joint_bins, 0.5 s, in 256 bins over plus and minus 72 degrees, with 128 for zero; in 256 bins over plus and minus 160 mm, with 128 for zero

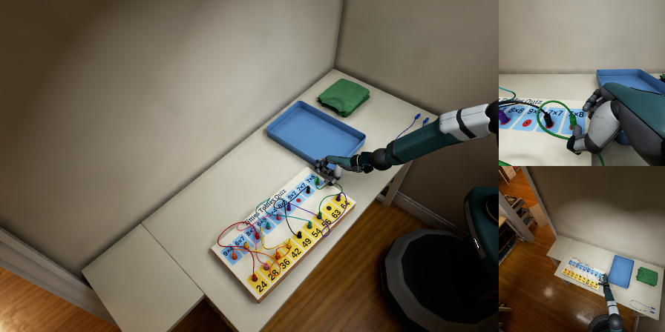R joints 12 26 117 -18 55, 665 -96 76, 55 38 -74, 59 -80 3, 20, tips 17 23 107, 17 71 108, 6 44 73. Torso joints 486. Base. Camera 761 632 1098, 14 -59 -79, -99 -13 -8

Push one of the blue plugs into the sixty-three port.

139 103 138 142 95 51 128 128 128 128 128 128 128 128 128 128 128 128 128
